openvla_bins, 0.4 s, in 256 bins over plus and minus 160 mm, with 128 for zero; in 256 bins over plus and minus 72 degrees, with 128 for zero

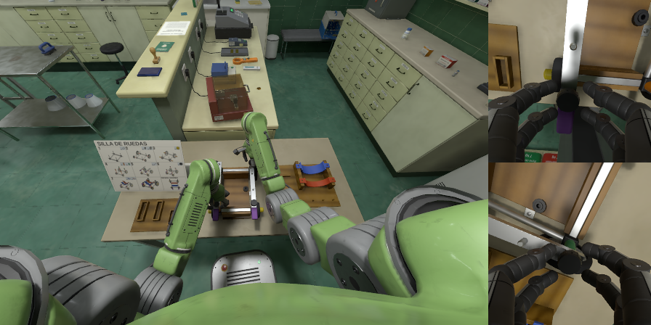R 37 -5 808, 0 56 83, -47 -74 49, 28, tips 18 -22 147, 18 22 147, -18 22 147, -18 -23 147. L -117 171 688, 0 56 83, 100 -8 6, 29, tips 18 22 146, 18 -22 147, -18 -22 146, -18 22 147. Base. Head -8 56. Camera 817, 0 -56 -83

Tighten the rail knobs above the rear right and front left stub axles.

134 126 130 128 128 128 66 128 128 128 128 128 128 128 128 128 128 128 128 129 131 127 128 114 107 65 128 128 128 128 128 128 128 128 128 128 128 128 128 128 128 128 128
